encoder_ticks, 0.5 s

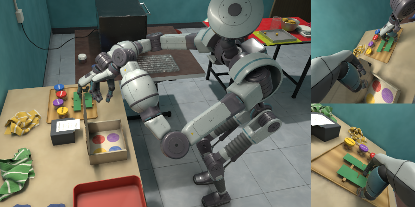R joints 92 50 -63 95 47 -65 44, 857 -283 31, 0 0 -100, 100 1 0, 31, tips 22 23 153, 22 94 154, 9 54 93. L joints 94 20 -44 106 38 -106 21, 772 20 231, 4 23 -97, -89 45 7, 19, tips 22 -38 153, 30 -77 155, 6 -78 155. Torso joints 363. Base. Camera 803 1108 1047, -21 -76 -62, -97 22 5
3094,2621,1327,3128,2581,1303,2543,31,22,23,153,22,94,154,9,54,93,3122,2278,1546,3251,2484,844,2285,19,22,-38,153,30,-77,155,6,-78,155,363,0,0,2048

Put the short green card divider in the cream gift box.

3092,2620,1329,3127,2580,1304,2543,32,21,21,154,22,93,154,9,54,93,3122,2278,1546,3251,2484,844,2286,19,22,-38,153,30,-78,155,6,-77,155,363,0,0,2048
